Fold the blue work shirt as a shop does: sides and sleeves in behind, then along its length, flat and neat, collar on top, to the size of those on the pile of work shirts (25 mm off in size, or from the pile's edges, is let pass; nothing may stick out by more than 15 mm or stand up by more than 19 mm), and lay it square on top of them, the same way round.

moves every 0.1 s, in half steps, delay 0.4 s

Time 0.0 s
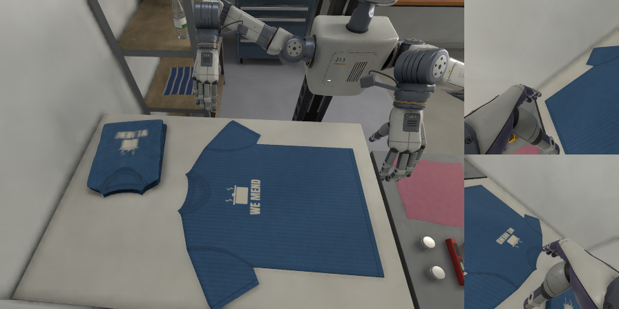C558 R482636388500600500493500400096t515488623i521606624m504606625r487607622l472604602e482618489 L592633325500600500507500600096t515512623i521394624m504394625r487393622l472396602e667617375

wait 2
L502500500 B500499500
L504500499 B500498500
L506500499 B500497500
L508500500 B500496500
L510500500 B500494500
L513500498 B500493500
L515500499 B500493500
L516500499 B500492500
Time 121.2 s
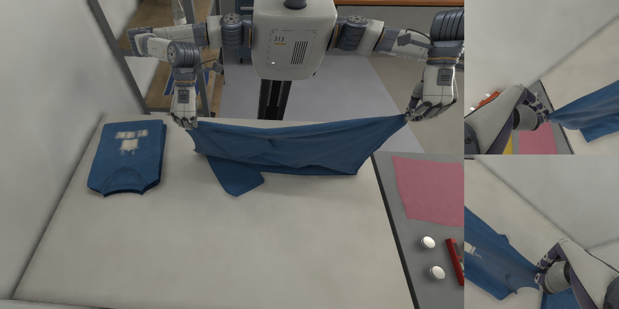C558 R464652373500600506493506400000t515532624i521547624m505546625r488547622l472549609e412628454 L621625358500600500507500600000t515458625i522448626m504452626r488453622l472451609e683622418

R502484523 L503478527
R501486516 L502482521
R500492510 L502490513
hold
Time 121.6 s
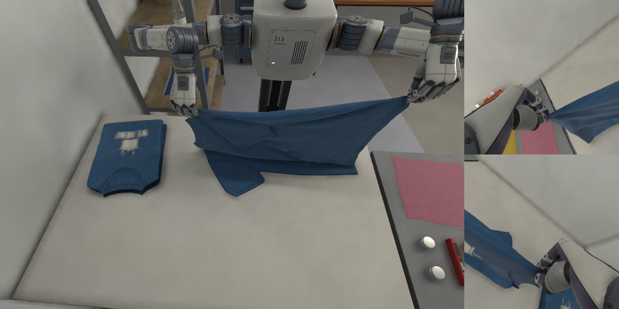C558 R464647380501600508493508401000t515532624i521547624m505546625r488547622l472549609e411626457 L621619366500600500507500600000t515458625i522448626m504452626r488453622l472451609e683620419

hold
hold
hold
hold
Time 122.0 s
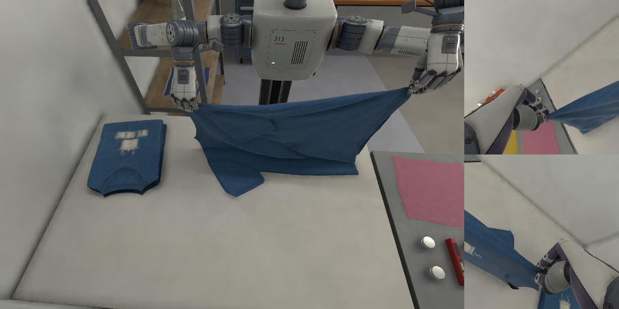C558 R464645383501600509493509401000t515532624i521547624m505546625r488547622l472549609e411626458 L622616370500600500507500600000t515458625i522448626m504452626r488453622l472451609e684619420

hold
hold
hold
hold
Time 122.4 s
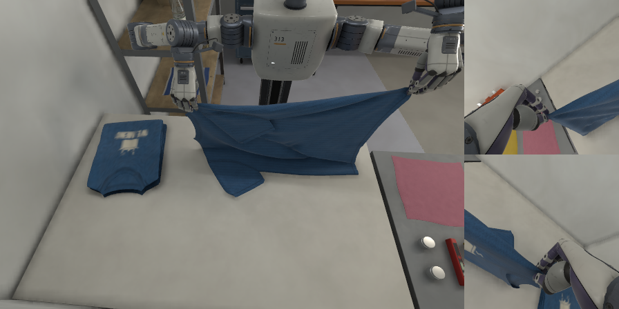C558 R464645383501600509493509401000t515532624i521547624m505546625r488547622l472549609e411626458 L622616370500600500507500600000t515458625i522448626m504452626r488453622l472451609e684619420

hold
hold
hold
hold
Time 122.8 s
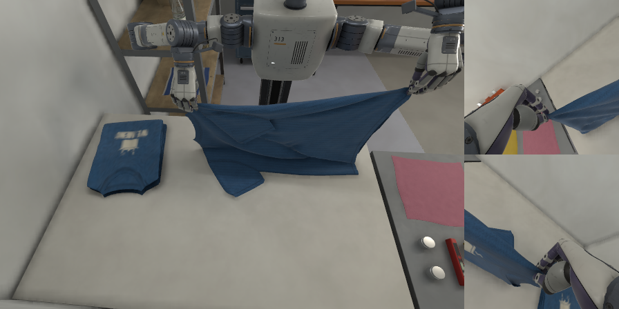C558 R464645383501600509493509401000t515532624i521547624m505546625r488547622l472549609e411626458 L622616370500600500507500600000t515458625i522448626m504452626r488453622l472451609e684619420

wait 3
R500502500 L500500498
R499504494 L500506492
R498508487502500500500 L497512483
R499512484e502498490 L498516477
R498514481e502496490 L497518473
R498514479 L498520471
R498516479502500500500 L498522471
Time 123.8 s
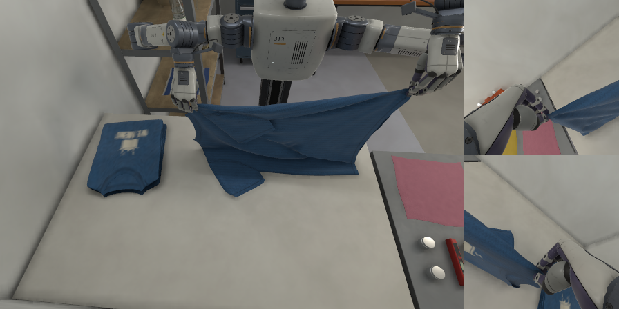C558 R464646382501600509493509401000t515532624i521547624m505546625r488547622l472549609e411626457 L621617368500600500507500600000t515458625i522448626m504452626r488453622l472451609e683619419

R497518475 L499526467
R497518473502500500500 L497528463
R497520473 L497530463
R498522471502500500500 L498532461
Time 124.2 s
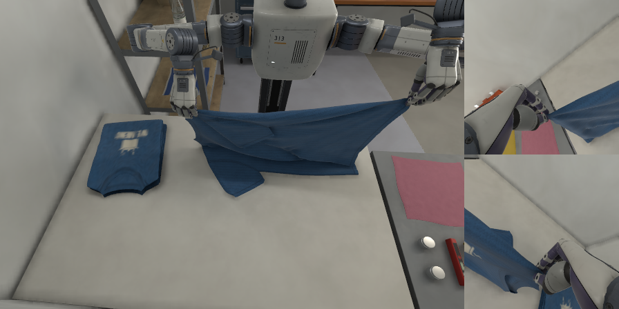C558 R464649378501599510493510401000t515532624i521547624m505546625r488547622l472549609e411626455 L621621363500600500507500600000t515458625i522448626m504452626r488453622l472451609e683620419

R498524469 L498534459
R498524469 L497534456
R497526467502500500500 L497538454
R497526467 L497538454
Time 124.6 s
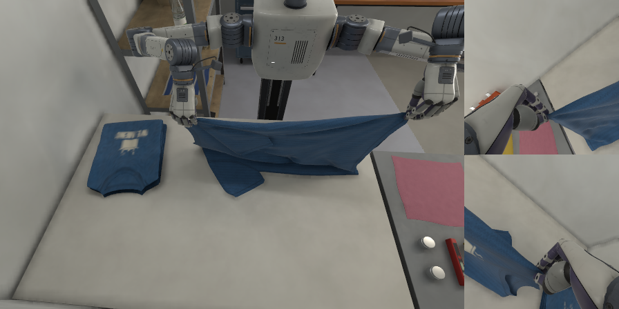C558 R463653372500599512493512401000t515532624i521547624m505546625r488547622l472549609e412628450 L620628354500600501507499600000t515458625i522448626m504452626r488453622l472451609e682623416

R497528467502500500500 L497540454
R497530467 L497542453500498500500
R499530465502500500500 L498544451e489510483
R499530465502500498500e509506473 L496546450
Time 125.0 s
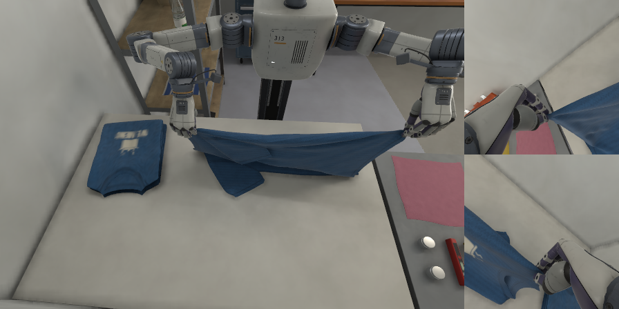C558 R463658365500599513493513401000t515532624i521547624m505546625r488547622l472549609e413629446 L620635345500600501507499600000t515458625i522448626m504452626r488453622l472451609e681626414

R497532463502500498500e509502473 L496546450
R495534464e509506477 L496548450
R497536463502500500500 L496552448
R497534463 L496550448
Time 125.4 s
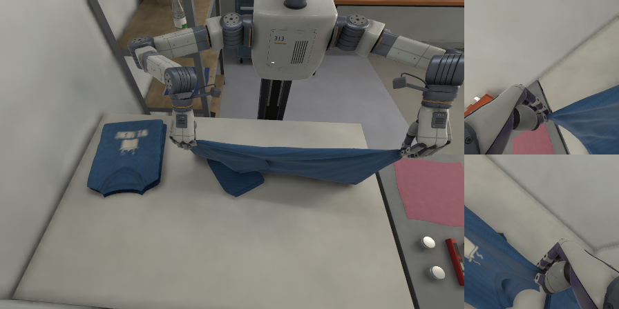C558 R463665358501599515493515401000t515532624i521547624m505546625r488547622l472549609e415632441 L619645335500600501507499600000t515458625i522448626m504452626r488453622l472451609e678629410

R497536463 L496552450
R497536465502500500500 L496552450
R497536467 L496550450
R499536465502500500500 L496550450
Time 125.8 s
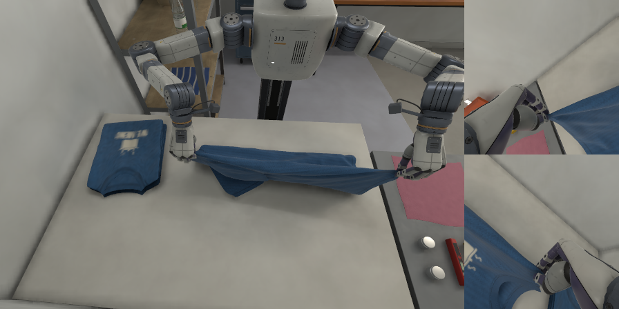C558 R462673349501599517494517402000t515532624i521547624m505546625r488547622l472549609e418634434 L618656322500600501507499600000t515458625i522448626m504452626r488453622l472451609e674633405

R499534467 L497550453
R497532467 L497550453
R496532469500500500500 L497550454
R498532469 L497548456
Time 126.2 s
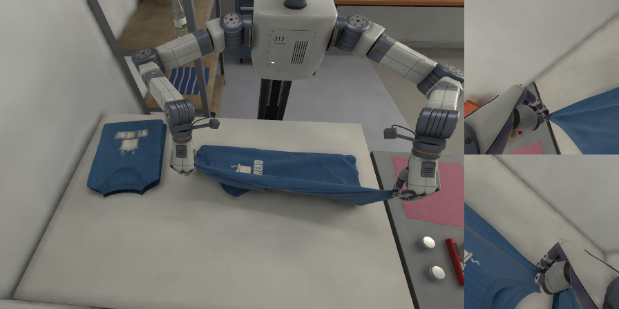C558 R461681341501598519494519402000t515532624i521547624m505546625r488547622l472549609e421637428 L617668311500600501507499600000t515458625i522448626m504452626r488453622l472451609e669638400

R498532471502500500500 L496546458
R498530471 L496546458
R499528473 L496544460e471506480
R499528475 L497542463e469508480
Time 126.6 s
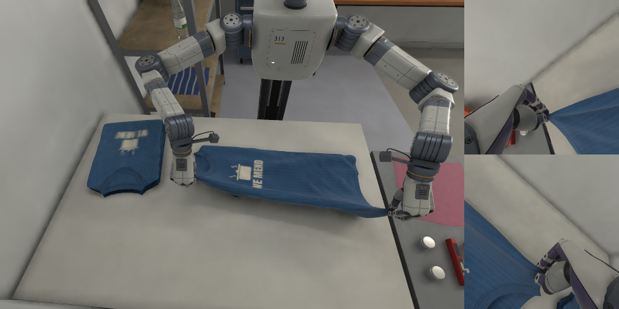C558 R461687335501598519494519402000t515532624i521547624m505546625r488547622l472549609e423640424 L617677303500600501507499600000t515458625i522448626m504452626r488453622l472451609e664641396

R497528475 L497538465
R499526475 L497540467
R498524477 L497538467
R498522479 L498536469
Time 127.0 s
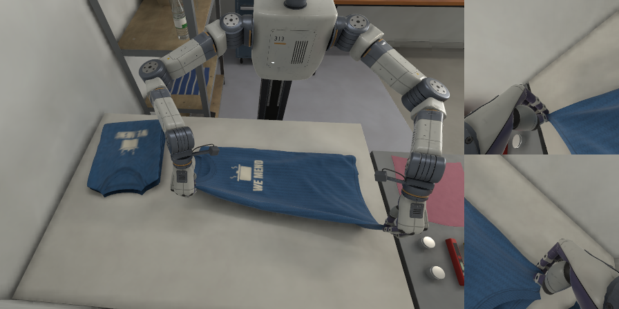C558 R461694329501598521494521402000t515532624i521547624m505546625r488547622l472549609e427642419 L616687294500600501507499600000t515458625i522448626m504452626r488453622l472451609e657644391

R498522481 L497534473
R499520484500500498500 L497530475
R499518485 L498528477
R499516485 L498526479
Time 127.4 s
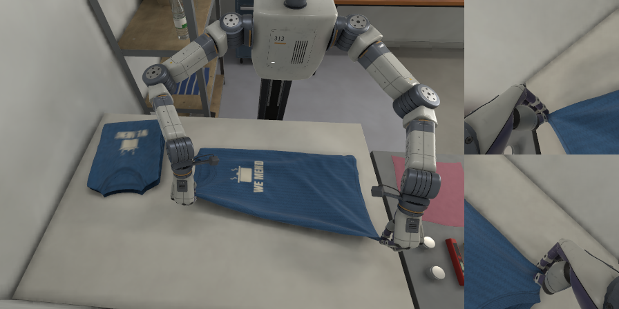C558 R460699324501598520494520402000t515532624i521547624m505546625r488547622l472549609e430645415 L615696286500600501507499600000t515458625i522448626m504452626r488453622l472451609e650647387

R498514487 L498522479
R500510490 L499518484498500498500
R499506494 L500510490
R500502498
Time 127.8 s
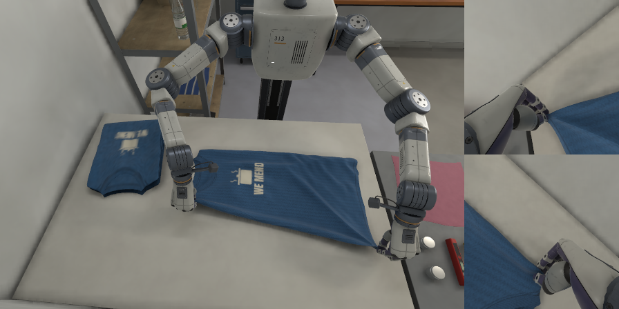C558 R460704320502598521494521402000t515532624i521547624m505546625r488547622l472549609e433647412 L615703280500600501507499600000t515458625i522448626m504452626r488453622l472451609e641649383

hold
hold
R500500500502500500500 L500500500
hold
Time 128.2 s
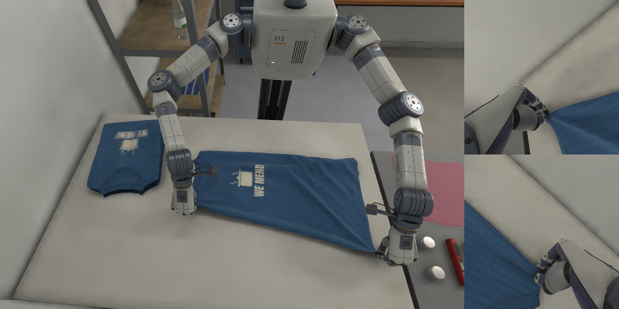C558 R460706319502598521494521402000t515532624i521547624m505546625r488547622l472549609e434648411 L614706278501600501507499600000t515458625i522448626m504452626r488453622l472451609e637650382

hold
L500500502
hold
hold
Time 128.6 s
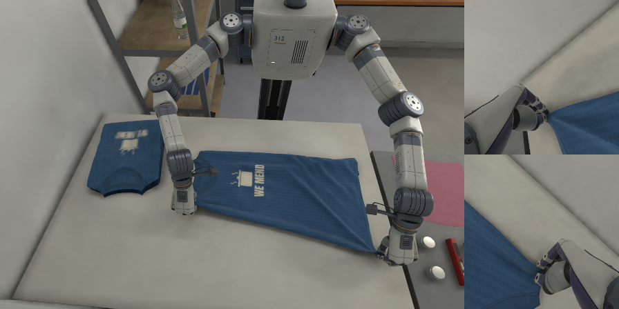C558 R460706319501598521494521403000t515532624i521547624m505546625r488547622l472549609e435648411 L614705278501600500507500600000t515458625i522448626m504452626r488453622l472451609e637650382

hold
Lt505465481i497520491m501508495r499496501l499497501
Lt502492495i499498499m499488500r498481502l497485503
Lt500525500i500473500m499468500r499464502l498467502
Lt500533501i499467500m499465501r500469500l503471500
Lt499538500i499472498m500477499r502483498l502479497
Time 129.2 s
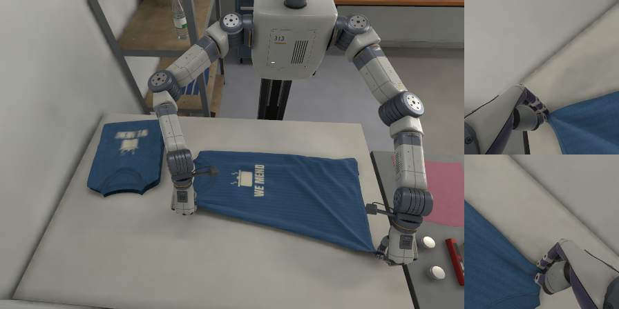C558 R460706319501598521494521403000t515532624i521547624m505546625r488547622l472549609e435648411 L614705278501600500507500600000t515458625i522448626m504452626r488453622l472451609e637650382

Lt499520499i499487498m500488498r501491497l502489497
Lt499508499m500495499r501494498l501493498
Lt500501500i500499500
hold
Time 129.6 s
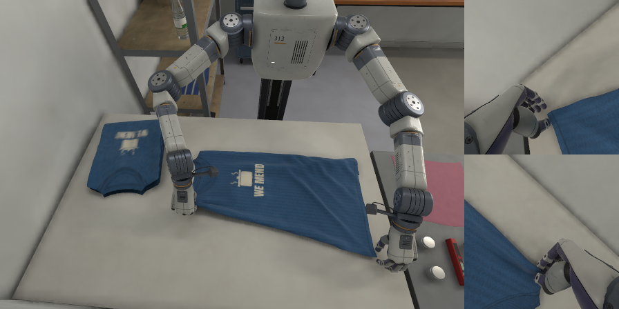C558 R460706319501598521494521403000t515532624i521547624m505546625r488547622l472549609e435648411 L614705278501600500507500600048t516482625i522419627m504419627r486418624l471418611e637650382

hold
hold
hold
L500494498
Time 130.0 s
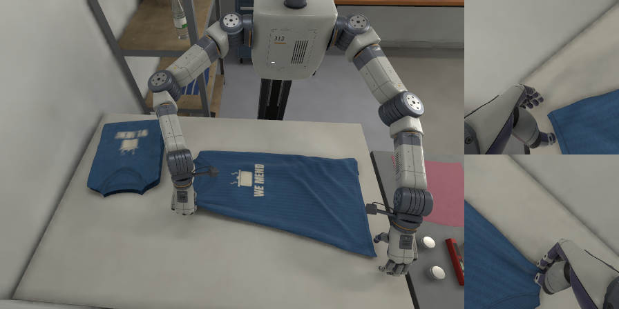C558 R460706319501598521494521402000t515532624i521547624m505546625r488547622l472549609e435648411 L614705278501600500507500600068t515495624i521412625m504412625r488412621l472411609e637650382

L501486496
L503478495
L503472495500502502500
L503470496
L504470503
L501470516
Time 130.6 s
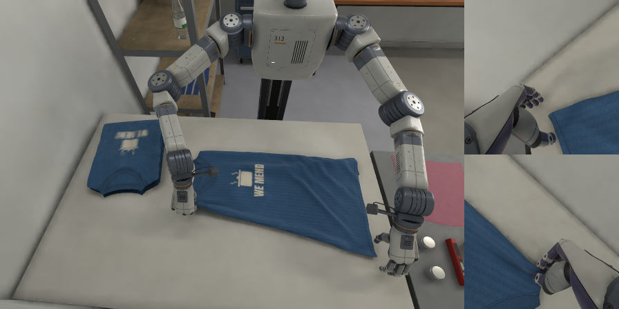C558 R460706319501598521494521403000t515532624i521547624m505546625r488547622l472549609e435648411 L615703278501600500507500600068t515495624i521412625m504412625r488411621l472410609e637649381

L499472535
L500478549e563492529
L499484557e563496533
L496490558e554502534
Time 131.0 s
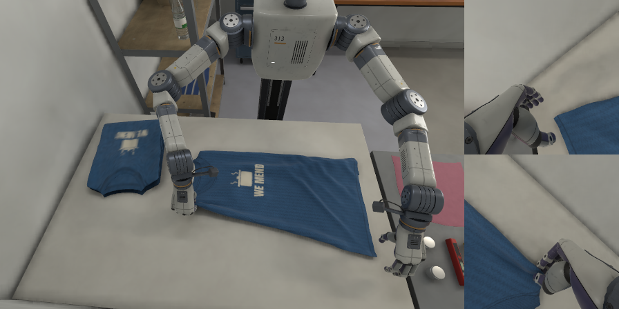C558 R460706319501598521494521403000t515532624i521547624m505546625r488547622l472549609e435648411 L615697278500600500507500600068t515495624i521412625m504412625r488411621l472410609e640647382

L495498554
L494506548502500500500
L493508545
L496510542
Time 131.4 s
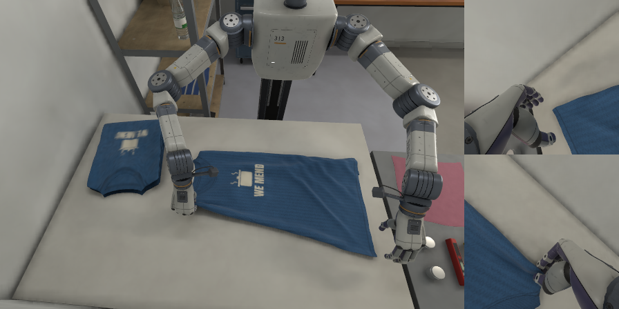C558 R460705319501598521494521402000t515532624i521547624m505546625r488547622l472549609e435648411 L615692289500600499507501600068t515495624i521412625m504412625r488411621l472410609e653646389

L497512536
L496512530
L495512524
L497508514
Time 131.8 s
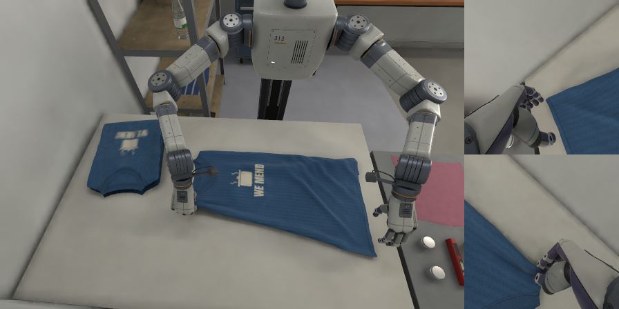C558 R460706319501598521494521403000t515532624i521547624m505546625r488547622l472549609e435648411 L613693299500600500507500600068t515495624i521412625m504412625r488411621l472410609e660648395

hold
hold
hold
L498508500
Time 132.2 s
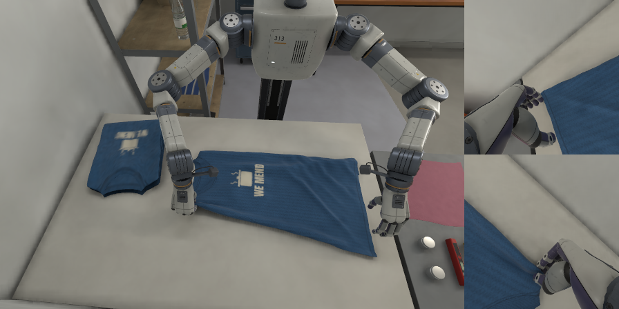C558 R460706319501598521494521403000t515532624i521547624m505546625r488547622l472549609e435648411 L613695305500600500507500600068t515495624i521412625m504412625r488411621l472410609e663649397

L496516499
L494528499
L493534496
L491538496
L493538496
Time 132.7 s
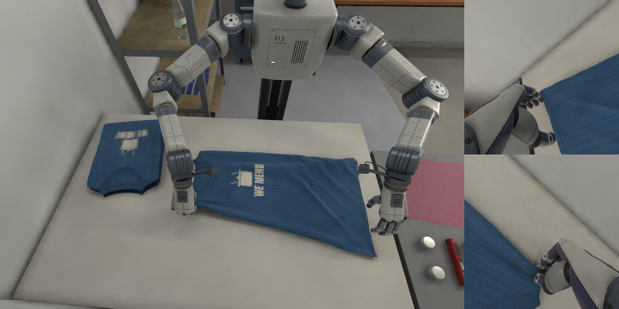C558 R460706319501598521494521402000t515532624i521547624m505546625r488547622l472549609e435648411 L612697305500600500507500600068t515495624i521412625m504412625r488411621l472410609e663650397

L492532498
L494522499
L498510500
hold
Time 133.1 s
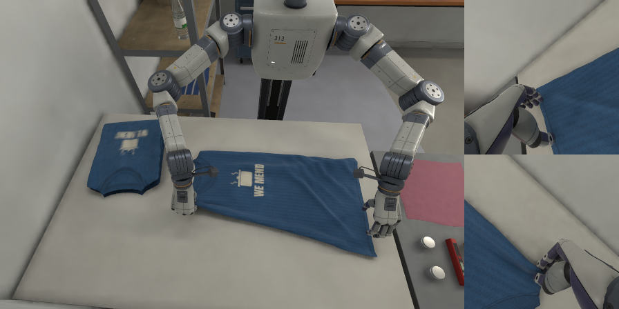C558 R460706319501598521494521403000t515532624i521547624m505546625r488547622l472549609e435648411 L611703305500600500507500600068t515495624i521412625m504412625r488411621l472410609e661652397

hold
L500500500
hold
L500504500
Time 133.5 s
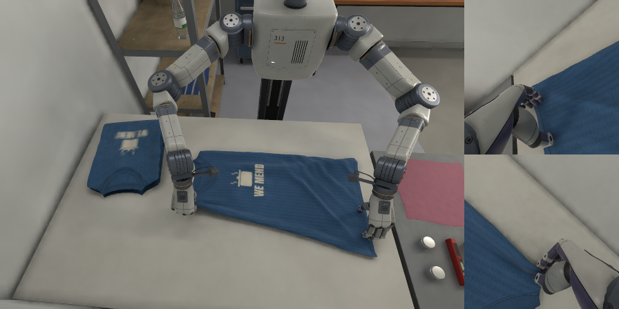C558 R460706319501598521494521403000t515532624i521547624m505546625r488547622l472549609e435648411 L610708304500600500507500600068t515495624i521412625m504412625r488411621l472410609e660655397

L500506500
L500508500
L500506500
L500506500
L500508500
L500510500
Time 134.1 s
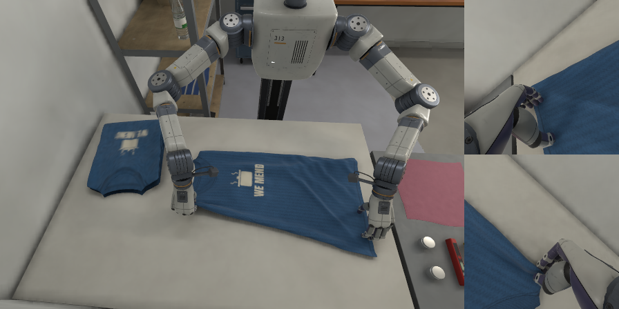C558 R460706319501598521494521403000t515532624i521547624m505546625r488547622l472549609e435648411 L610709304500600500507500600068t515495624i521412625m504412625r488411621l472410609e660655397

L500510500
L500510500m500499500
L500512500t500499500
hold
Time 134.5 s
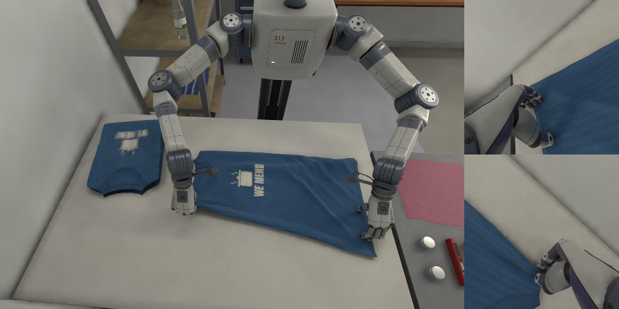C558 R460705319501598521494521402000t515532624i521547624m505546625r488547622l472549609e435648411 L610710304500600500507500600068t515495624i521412625m504412625r488411621l472410609e659655397

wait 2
Lt500494500i500506500m500505501r500505500l500505500
hold
Li500506500r500505500l500504500
Lt500495500i500505500m500505500r500505500l500505500
L502510502t500495500i500505500m500505500r500505500l500505500
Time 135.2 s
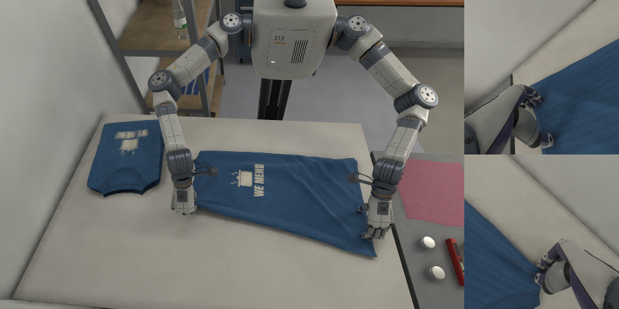C558 R460705319501598521494521402000t515532624i521547624m505546625r488547622l472549609e435648411 L610710304500600500507500600068t515495624i521412625m504413625r488412621l473410609e659656397

Lt500495500i500505500m500505500r500505500l500505500
Lt501495500i500505500m500505500r500505500l500505500
Lt501495500i500505500m500504500r500505500l500505500
L500512500t500495500i500505500m500504500r500505500l500505500
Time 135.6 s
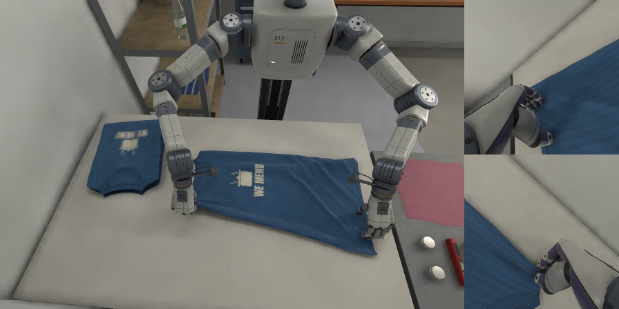C558 R460705319501598521494521402000t515532624i521547624m505546625r488547622l472549609e435648411 L610710304500600499507501600057t514491624i521419625m504418625r488419621l473418609e659656397

Lt500495500i500505500m500504500r500505500l500505500
Lt500495500i500504500m500504500r500504500l500505500
Lt501495500i500504500m500504500r500504500l500505500
L502510502t501499500i500505500m500504501r500504500l500505500
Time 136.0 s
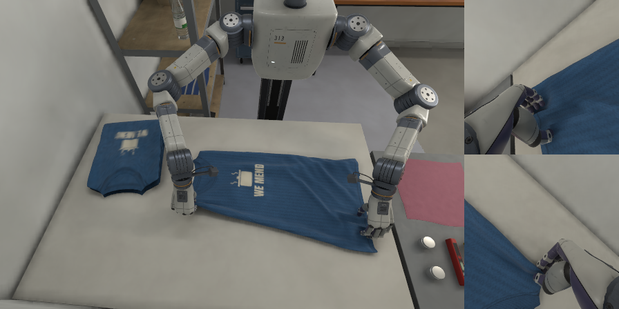C558 R460705319501598521494521402000t515532624i521547625m505546625r488547622l472549609e435648411 L610710304500600500507500600048t515487624i521425625m504424625r488425621l473424609e659656397

Lm500504501r500504500l500505500
L502512500i500505500m500504500r500504500l500505500
Li500505500m500505500r500504500l500505500
Li500505500m500505500r500504500l500505500
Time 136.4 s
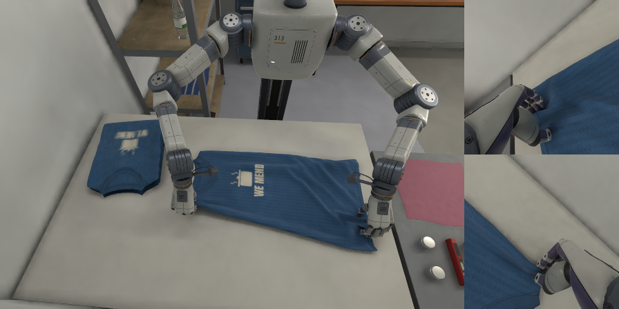C558 R460705319501598521494521402000t515532624i521547625m505546625r488547622l472549609e435648411 L610710304500600500507500600041t515485624i521429625m504429625r488431621l472431609e659656397

Li500505500m500504500r500504500l500505500
Li500505500m500504500r500504500l500505500
Li500505500m500504500r500504500l500505500
Li500505500m500504500r500504500l500505500
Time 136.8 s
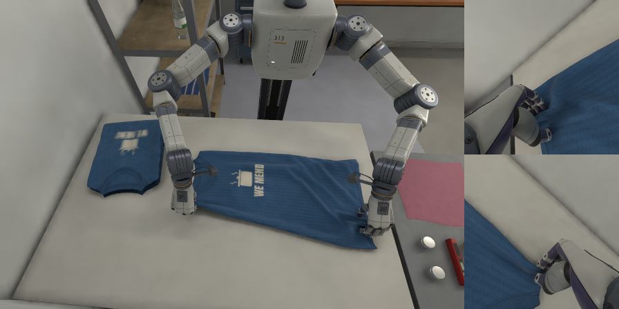C558 R460705319501598521494521402000t515532624i521547625m505546625r488547622l472549609e435648411 L610710304500600500507500600035t515485624i521435625m504435625r488436621l472437609e659656397

Li500505500m500504500r500504500l501505500
Li500505500m500504500r500504500l501506500
Li500505500m500504500r500504500
Li500505500m500504501r500505500l500503500
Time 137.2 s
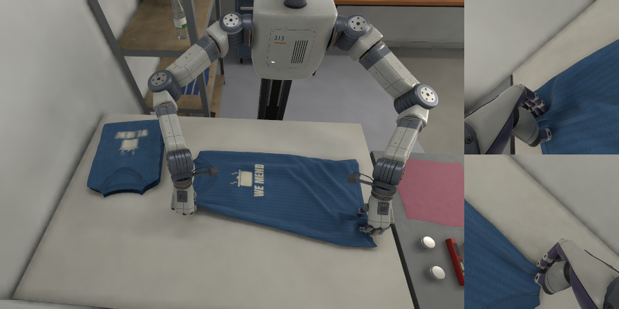C558 R460705319501598521494521402000t515532624i521547625m505546625r488547622l472549609e435648411 L610710304500600500507500600030t515485624i521441625m504440625r488441621l472444609e659656397

L502510502i500506499m500504500r500505500
Li500506499m500504500r500505500
L500512502m500504500r500504500
Lm500504500r500503500
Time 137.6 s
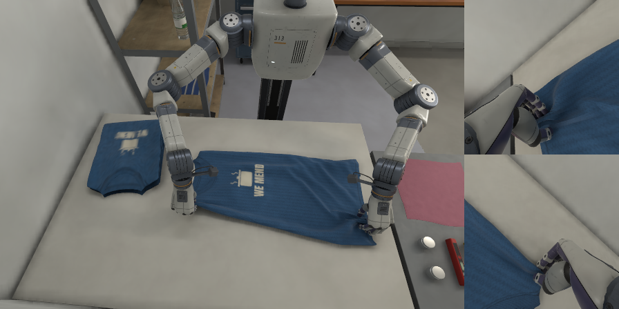C558 R460705319501598521494521402000t515532624i521547625m505546625r488547622l472549609e435648411 L610710304499600500507500600024t515485624i521447626m504445625r488446621l473450609e659656397

Lt500492500i500499500m500499500
Lt501478497i499506497m500501499
Lt503464491i498514494m501505497
Lt505457483i498520489m501510495
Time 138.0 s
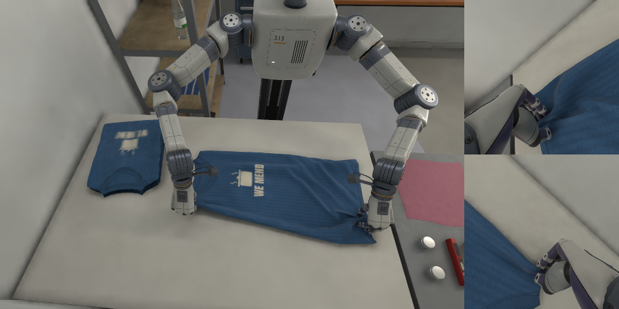C558 R460705319501598521494521402000t515532624i521547625m505546625r488547622l472549609e435648411 L610710304500600500507500600017t515484624i521453625m504452625r488452622l472451609e659656397

Lt505463484i497520489m501511495
Lt505463483m500512495
Lt505462483
Lt505461482
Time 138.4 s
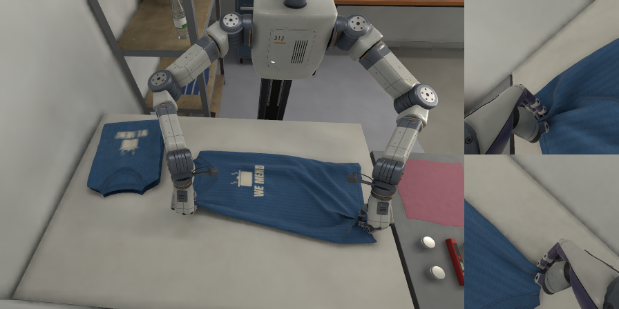C558 R460705319501598521494521402000t515532624i521547625m505546625r488547622l472549609e435648411 L610710304500600500507500600003t515471623i521455624m505452624r488453622l472451609e659656397

L502512500
Lt505461482
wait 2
L502510500
hold
Lt505461481
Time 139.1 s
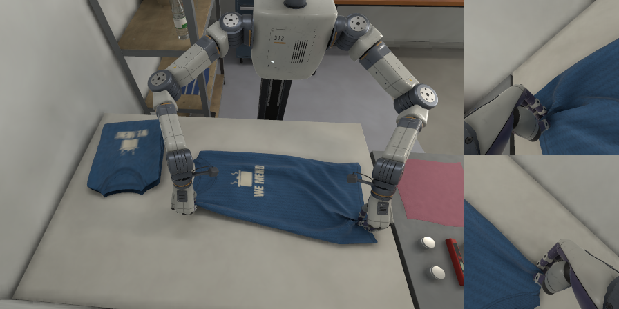C558 R460705319501598521494521402000t515532624i521547625m505546625r488547622l472549609e435648411 L610710304500600500507500600001t515470624i521453624m504454625r488453622l472451609e659656397

L502512500
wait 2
R500494502 L504502503
R500486508 L505492505
R499480514500502500500 L506480509500498500500
R500474520 L507466514
R499470524 L505458517
R501466527500500500500 L504458519502500498500
R502464531 L505458524504500499500
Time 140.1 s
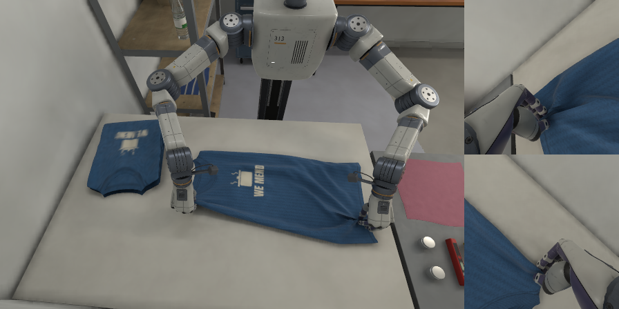C558 R460703320501598521493521403000t515532624i521547625m505546625r488547622l472549609e433647412 L610708306500600500507500600001t515470624i521453624m503454625r488453622l472451609e661655398

R501464533500500500500e477478524 L507456528506500499500
R501462535 L508452530
R501460535 L505452534504500501500
R501460537 L507456538506500499500
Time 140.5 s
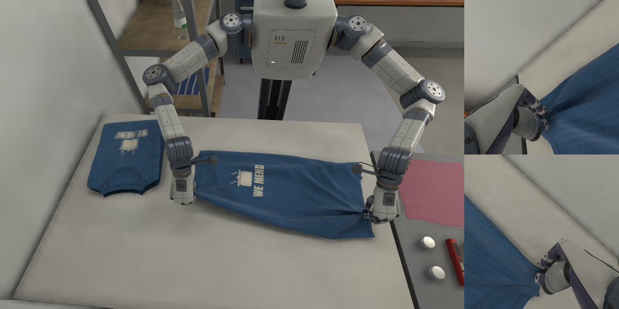C558 R460697325501598521493521402000t515532624i521547625m505546625r488547622l472549609e430645415 L611701309500600501507499600001t515470624i521453624m503454625r488453622l472451609e664652399

R501460537 L506456540506500499500
R502462539 L506456542506500501500
R503464537 L507460544506500501500e523474519
R503468535 L505466544506500499500
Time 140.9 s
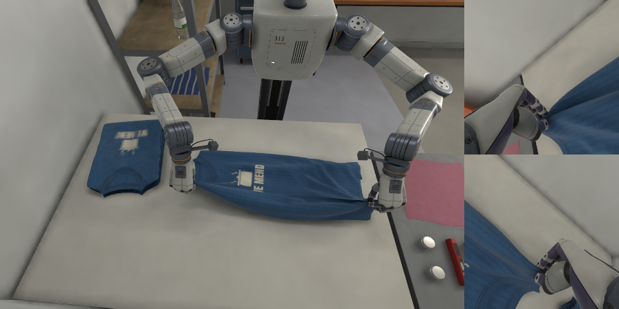C558 R460687334501598520493520402000t515532624i521547625m505546625r488547622l472549609e424640422 L613690317501600504506495600001t515470624i521453624m503454625r488453622l472451609e669647402

R501470533 L506470542
R502476531 L504476540504500499500
R501478527 L503476535
R502482523 L502480529504500501500
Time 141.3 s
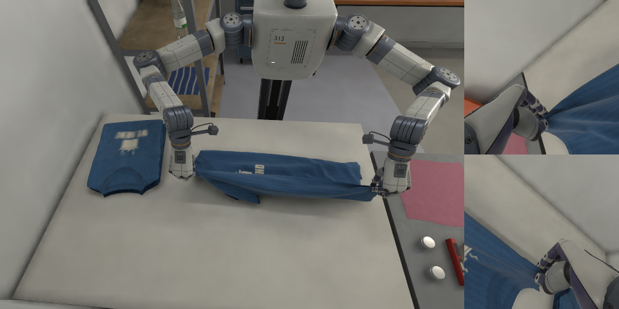C558 R461680341501598520493520402000t515532624i521547625m505546625r488547622l472549609e421637427 L614681326500600507506493600001t515470624i521453624m503454625r488453622l472451609e673644406

R500486518 L502486523
L502494513
R500498502
hold
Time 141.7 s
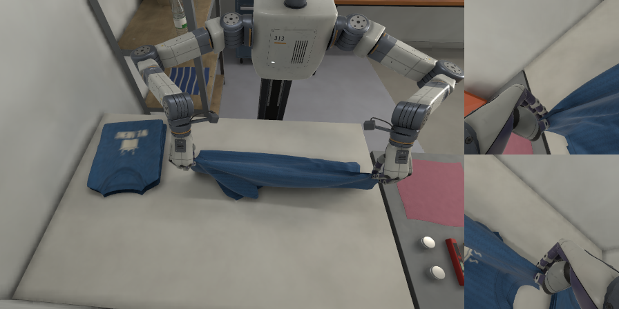C558 R461675347501598520493520402000t515532624i521547625m505546625r488547622l472549609e419635431 L615676334501600510506490599001t515470624i521453624m503454625r488453622l472451609e676641409

R500500500
hold
hold
hold
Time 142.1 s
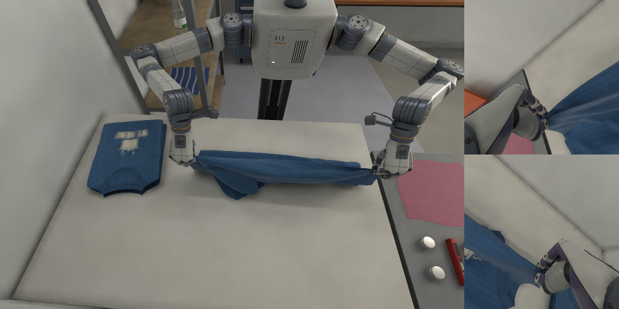C558 R461674349501598521493521402000t515532624i521547625m505546625r488547622l472549609e418634433 L615675336501599511506489599001t515470624i521453624m503454625r488453622l472451609e677640411

hold
hold
hold
hold
